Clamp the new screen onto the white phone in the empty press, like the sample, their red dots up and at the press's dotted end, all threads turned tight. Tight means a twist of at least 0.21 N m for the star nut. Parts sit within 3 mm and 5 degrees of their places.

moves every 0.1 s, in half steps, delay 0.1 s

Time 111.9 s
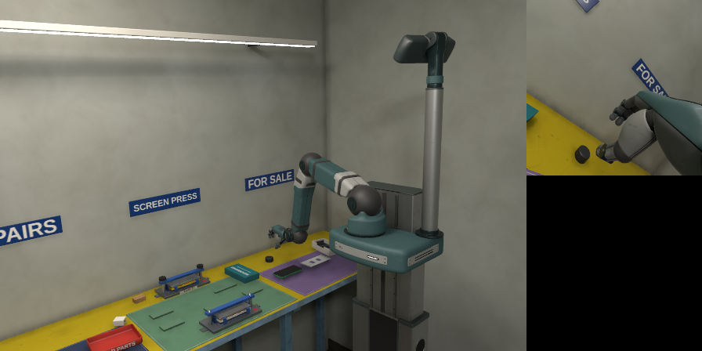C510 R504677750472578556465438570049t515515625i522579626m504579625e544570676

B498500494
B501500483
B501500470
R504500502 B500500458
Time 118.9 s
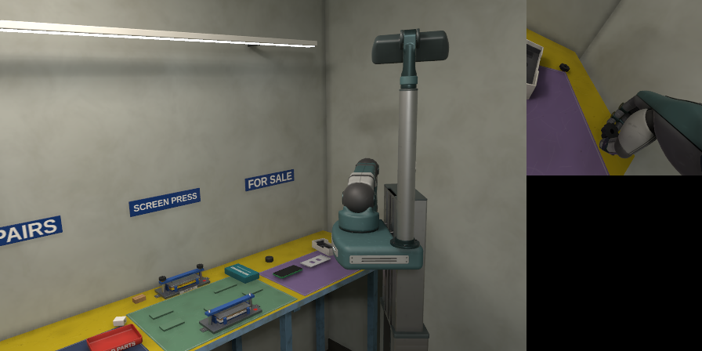C510 R631694786508596525530474592023t515526625i521565626m504564625e605580695

R498454494536500488500
R498462494530500490500
R499470496525500492500
R499484498515500495500
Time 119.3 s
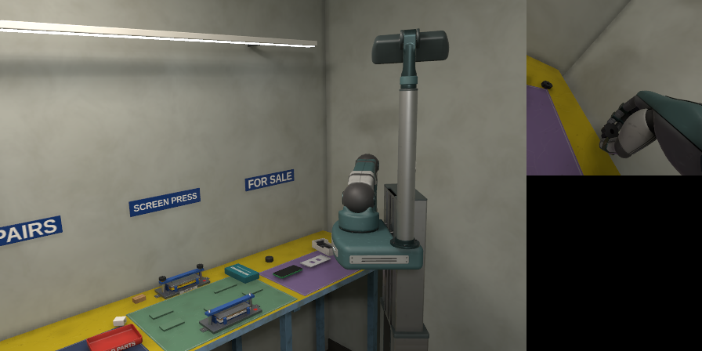C510 R630684785516587547527450582023t515526625i521564626m504563625e605576694

hold
hold
hold
R472500505500496500500
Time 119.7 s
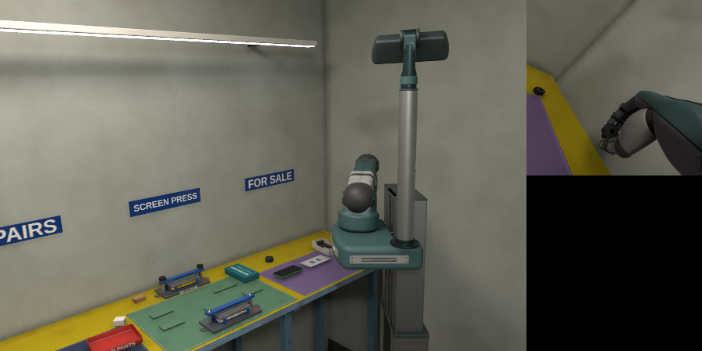C510 R630682785517583553526444579023t515526625i521564626m504563625e605576694

R442500510500490500500
R411500512500486500500
R394500511500482500500
R385500508500482500500
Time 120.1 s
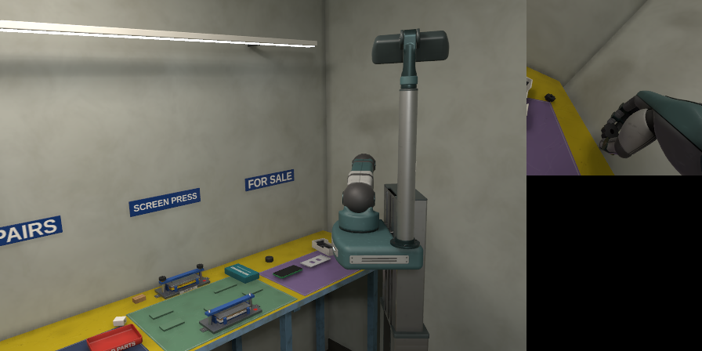C510 R623682786515583554522444580023t515526625i521564626m504563625e600576695

R382498505500480500500
R380500501498480501500
R380500499500480500500
R381500494500480500500
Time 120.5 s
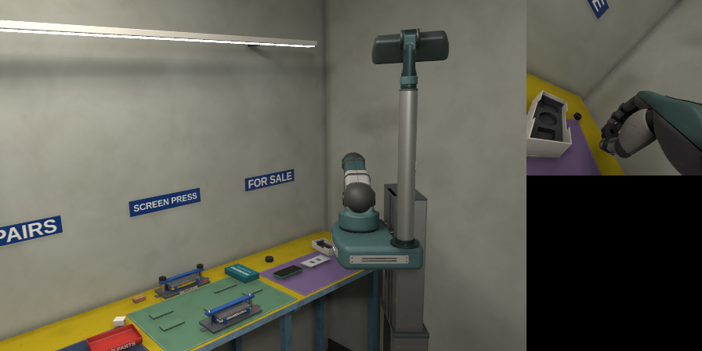C510 R597682788507583555510444583023t515526625i521564626m504563625e589574697

R381500488501480502500
R381498484501480502500
R382500479500480500500
R383500477500480500500
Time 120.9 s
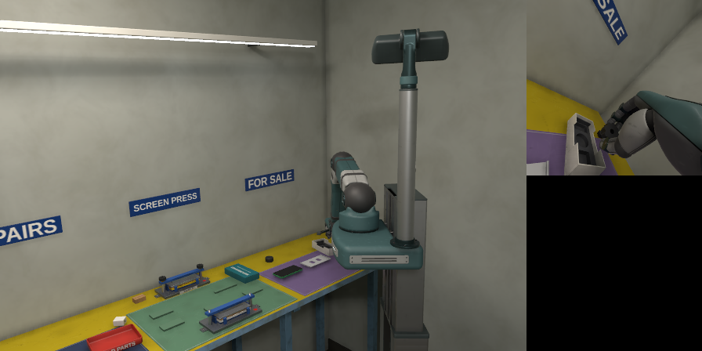C510 R573682786500583556499444583023t515526625i521564626m504563625e578573698

R384500472500480500500
R385500468498480501500
R385500463500480500500
R387500461501480502500
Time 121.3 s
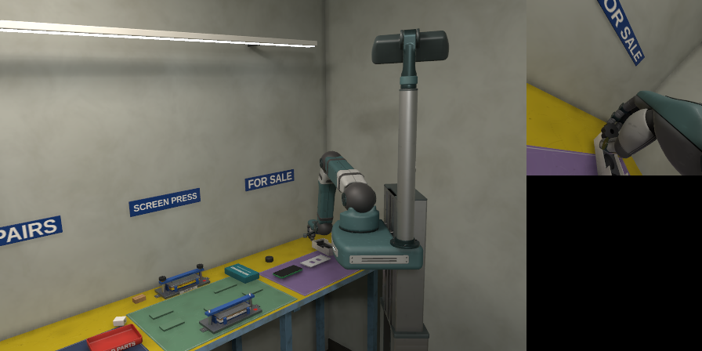C510 R550682780492583555487445582023t515526625i521564626m504563625e566572696

R389500456501480502500
R390500453500480500500
R393500448500480500500
R396498443500480500500t501517495
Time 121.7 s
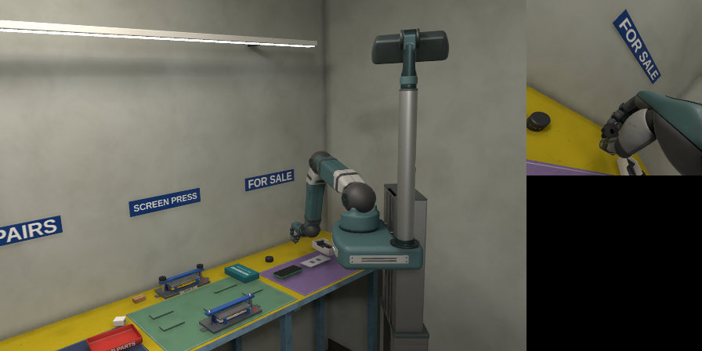C510 R527682772484583553476444579023t515526625i521564626m504563625e555571694

R396498439498480501500
R397500434498478501500
R401500433500478500500
R404500430500478500500
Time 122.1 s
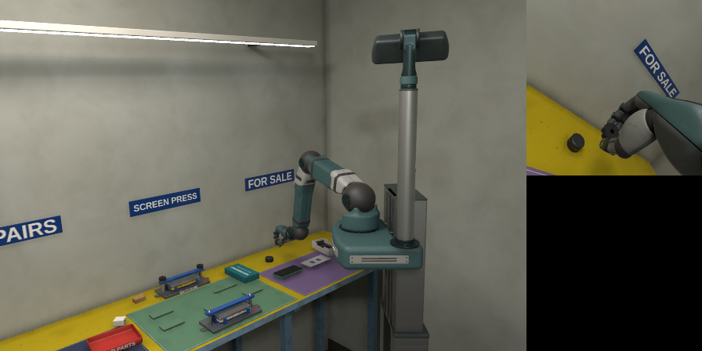C510 R506682760477583550465445575023t515526624i521564626m504564625e543570689

R406500425501480502500
R410500422501478502500
R413500419500478500500
R416500416498478501500
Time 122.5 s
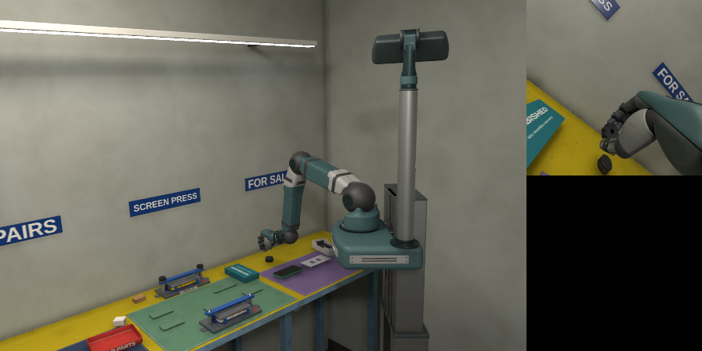C510 R488682745469583547454444569023t515526624i521564626m504564625e533569683

R419500413498478501500
R422500409500478500500
R426500406500478500500
R431500403501478502500
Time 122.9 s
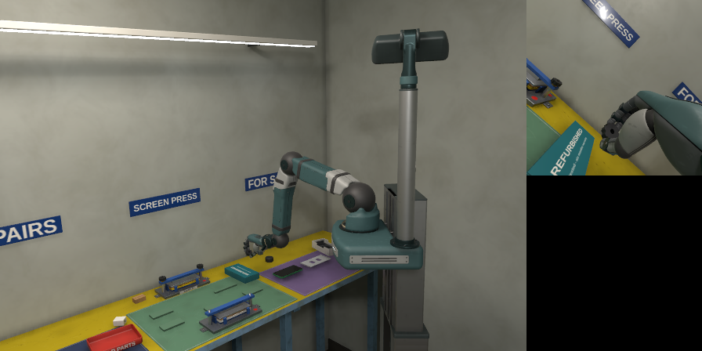C510 R471682728463583541444445562023t515526624i521564626m504564625e523568675

R434500399498478501500
R437500396498478501500
R441500395500478500500
R447500393500478500500
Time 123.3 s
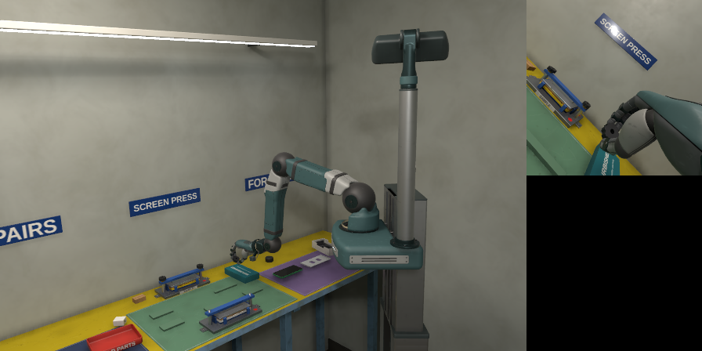C510 R458682708457583535435445553023t514526624i521564626m504564625e515567666

R449500393500478500500
R454500389500478500500
R459500387500478500500
R464498388498478501500
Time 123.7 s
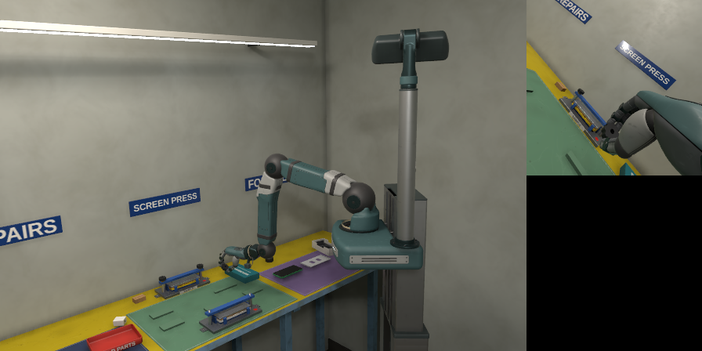C510 R447682686452583528428445541023t514526624i521564626m504564625e508567655

R469498386498478501500
R473498385499476496500
R475498384496476489500i500486495m501497499
R480498391493478477500
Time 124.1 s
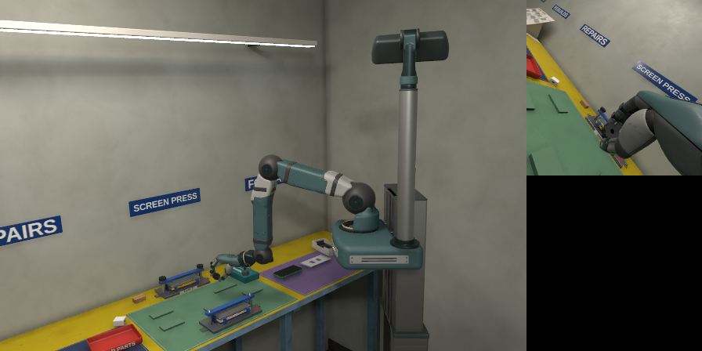C510 R441682663449584520422445530023t514526624i521564626m504564625e502566643

R484498398490480470500
R488496403491480467500
R492496410491482467500
R496498441495488478500
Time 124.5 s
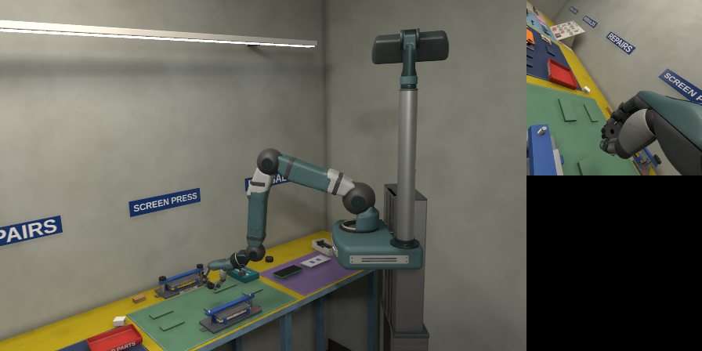C510 R438682642463593509409462520023t514526624i522564625m505564625e502557631

R498498473497496490500t503517496
hold
hold
R499500465498492486500
